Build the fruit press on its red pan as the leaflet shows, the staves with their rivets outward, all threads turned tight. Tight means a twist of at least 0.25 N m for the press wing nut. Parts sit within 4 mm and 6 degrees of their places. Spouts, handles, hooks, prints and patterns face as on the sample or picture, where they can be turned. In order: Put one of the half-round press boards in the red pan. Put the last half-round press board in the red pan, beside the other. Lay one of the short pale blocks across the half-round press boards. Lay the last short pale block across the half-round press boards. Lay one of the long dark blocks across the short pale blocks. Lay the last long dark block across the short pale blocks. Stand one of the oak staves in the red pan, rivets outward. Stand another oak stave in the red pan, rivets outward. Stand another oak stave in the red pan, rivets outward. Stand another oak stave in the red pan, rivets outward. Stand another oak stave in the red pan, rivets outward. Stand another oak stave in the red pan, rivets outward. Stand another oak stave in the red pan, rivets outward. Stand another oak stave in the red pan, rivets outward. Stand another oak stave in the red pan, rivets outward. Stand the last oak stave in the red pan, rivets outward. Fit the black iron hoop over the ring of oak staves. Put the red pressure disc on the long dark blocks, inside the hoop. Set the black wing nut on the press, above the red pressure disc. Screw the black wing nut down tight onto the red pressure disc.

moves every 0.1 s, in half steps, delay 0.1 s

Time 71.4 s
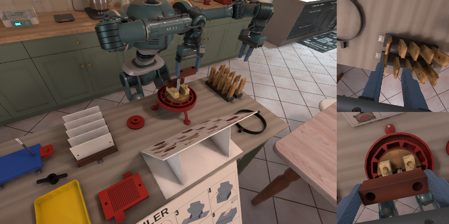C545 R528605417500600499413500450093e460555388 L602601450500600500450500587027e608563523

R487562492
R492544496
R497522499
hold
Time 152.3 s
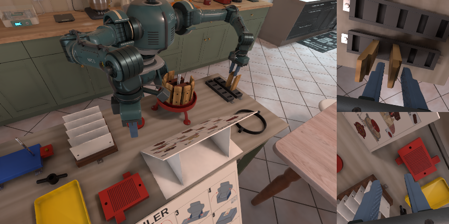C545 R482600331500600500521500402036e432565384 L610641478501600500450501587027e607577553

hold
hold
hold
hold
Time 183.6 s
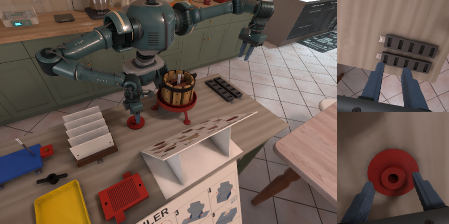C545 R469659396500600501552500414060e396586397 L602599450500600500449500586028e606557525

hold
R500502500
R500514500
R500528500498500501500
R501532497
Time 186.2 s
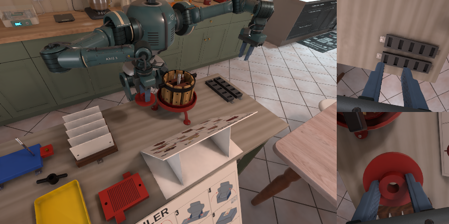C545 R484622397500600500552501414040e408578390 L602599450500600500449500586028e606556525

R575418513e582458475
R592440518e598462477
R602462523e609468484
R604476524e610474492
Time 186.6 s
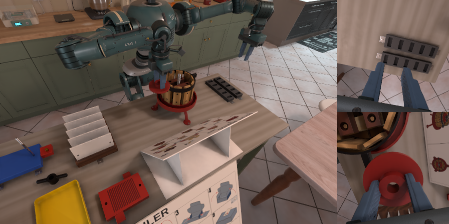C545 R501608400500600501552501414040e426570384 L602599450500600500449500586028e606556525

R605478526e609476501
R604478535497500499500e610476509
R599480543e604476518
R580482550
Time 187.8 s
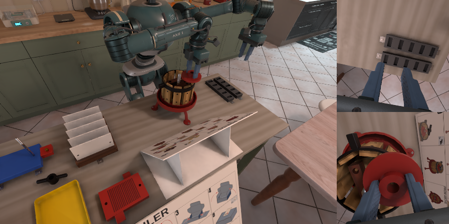C545 R534605416500600500552500414040e466563387 L602599450500600500449500586028e606556525

R470498522
R457498533500502500500
R452498539
R455502535
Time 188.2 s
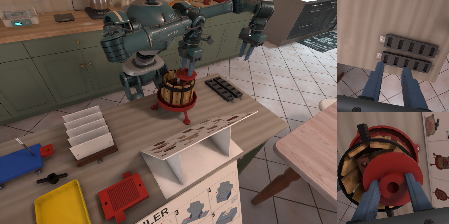C545 R527605421500600500551500414040e463564386 L602599450500600500449500586028e606556525

R465504527e482496496
R481512513e489498498
R493518505
R500526500
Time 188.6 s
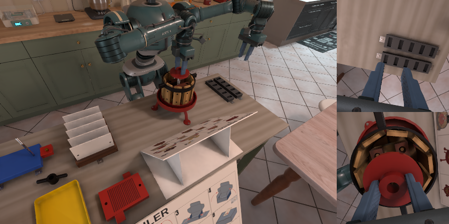C545 R521607425500600500551500414040e459563385 L602599450500600500449500586028e606556525

R500534500
R497540499
R499542498
R500536500
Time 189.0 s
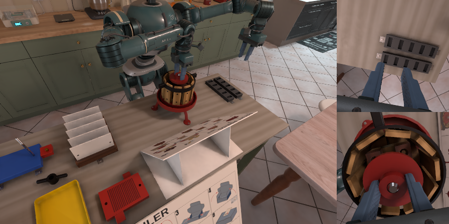C545 R521616425500600500551500414040e458567384 L602599450500600500449500586028e606556525

R500524500
R498510501
hold
hold
R500504500500500500514
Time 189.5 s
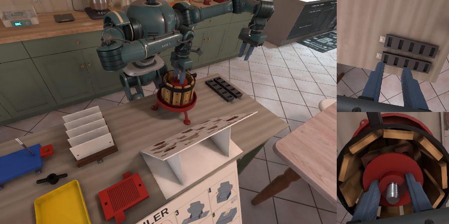C545 R521620425500600500551500414040e458571384 L602599450500600499449500586028e606556525

hold
hold
hold
R501500497
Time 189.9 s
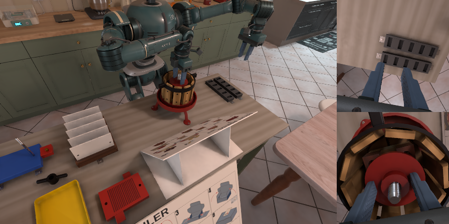C545 R521620426500600500551500414053e458571384 L602599450500600499449500586028e606556525

R501482497
R499460496500500500492
R493438492500500500500
R481434483500502500500
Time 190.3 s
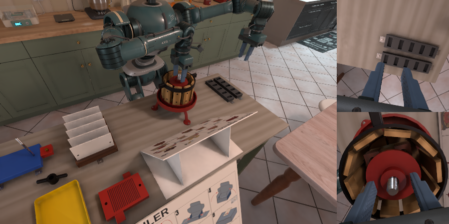C545 R521615425500600499551499414048e458569384 L602599450500600500449500586028e606556525

R466456470e452476496
R450488456501502502500e433498490
R431508440501504502500e409520488
R418518427500504500500e392528495
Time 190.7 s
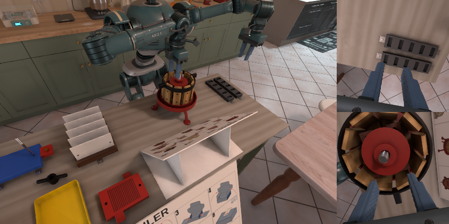C545 R512607418500600500550500413046e449565383 L602599450500600499449500586028e606556525

R413522425500504500500e382530502
R413524425500504500500e386526514
R415524422500504500500
R413524423500504500500
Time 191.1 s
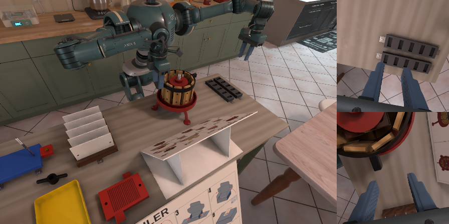C545 R494612402500600500547500412046e425571384 L602599450500600499449500586028e606556525

R413522425500506500500
R413522425
R415522424499504503500
R415524422499504503500
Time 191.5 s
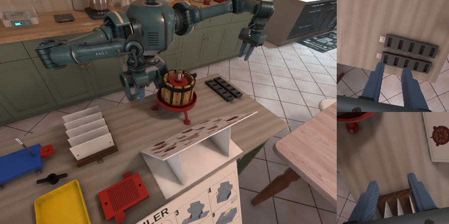C545 R476617386501600500544500410046e404576392 L602599450500600499449500586028e606556525

R415522422498506501500
R415522424
R413522425500504500500
R413522425500504500500
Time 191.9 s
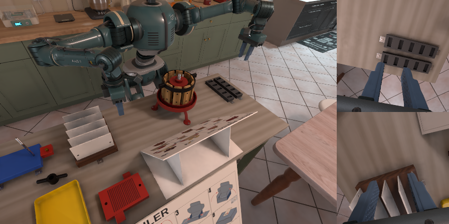C545 R457622370500600500541500409046e391579401 L602599450500600499449500586028e606556525

R415522424498504501500
R415522424498504501500
R415522424498506501500
R415522424
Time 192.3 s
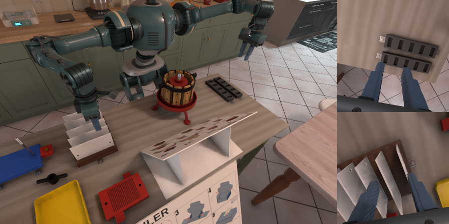C545 R439626354500600500538500408046e386580406 L602599450500600499449500586028e606556525

R415522424498504501500
R415524424498504501500
R418530427500504500500
R422540430500504500500
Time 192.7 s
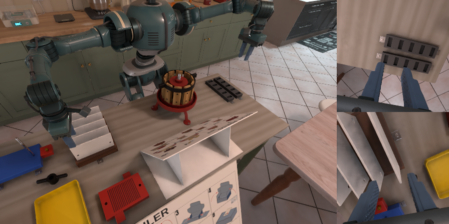C545 R421631338500600500535500406046e386580406 L602599450500600499449500586028e606556525

R427558435499504503500
R436572440498504501500e535508468
R444580446498504501500e545510465
R451578452
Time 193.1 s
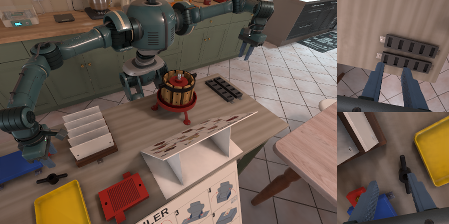C545 R405644325501600501532501405046e392582400 L602599450500600499449500586028e606556525

R469566467
R486552484
R498528494498500501500
hold
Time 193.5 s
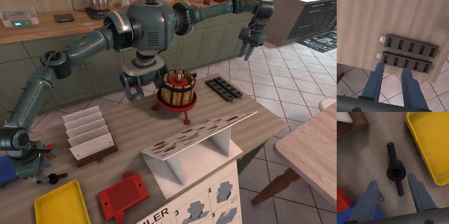C545 R399657320500600501531501405046e402587393 L602599450500600500449500586028e606556525

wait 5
R502500499
hold
hold
hold
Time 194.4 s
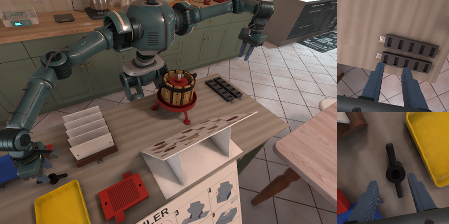C545 R400658320500600500531500405046e402587393 L602599450500600500449500586028e606556525

R505506496500504500500
R510514492500506500500
R511520494
R503522497
R499522498
